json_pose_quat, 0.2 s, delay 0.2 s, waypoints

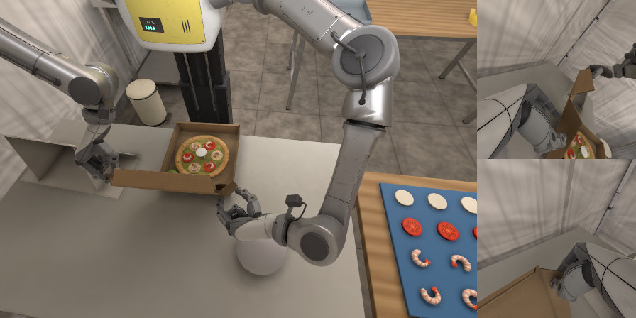R 556 -48 1103, 25 39 -88, 57 -80 -19, 0, tips 19 51 130, 17 64 136, 7 49 68, -11 47 60. L 564 247 1077, -79 -50 -36, -59 77 23, 18, tips 15 -27 133, 17 -76 135, 7 -47 79, -10 -43 70. Base. Camera 787 313 1603, -54 -10 -84, -14 99 -3
{"right": {"position": [0.556, -0.048, 1.103], "rotation": [0.157, -0.930, -0.277, -0.184], "gripper": 0.000, "thumb": [0.019, 0.051, 0.130], "index": [0.017, 0.064, 0.136], "middle": [0.007, 0.049, 0.068], "ring": [-0.011, 0.047, 0.060]}, "left": {"position": [0.564, 0.247, 1.077], "rotation": [0.558, 0.324, -0.759, 0.088], "gripper": 0.018, "thumb": [0.015, -0.027, 0.133], "index": [0.017, -0.076, 0.135], "middle": [0.007, -0.047, 0.079], "ring": [-0.010, -0.043, 0.070]}, "base": [0.000, 0.000, 0.000]}

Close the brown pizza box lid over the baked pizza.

{"right": {"position": [0.555, -0.048, 1.104], "rotation": [0.163, -0.929, -0.275, -0.185], "thumb": [0.019, 0.064, 0.124], "index": [0.020, 0.049, 0.131], "middle": [0.007, 0.049, 0.067]}, "left": {"position": [0.563, 0.231, 1.078], "rotation": [0.575, 0.231, -0.782, 0.066], "gripper": 0.016, "thumb": [0.015, -0.030, 0.133], "index": [0.017, -0.071, 0.134], "ring": [-0.011, -0.044, 0.070]}, "base": [-0.001, -0.001, 0.000]}
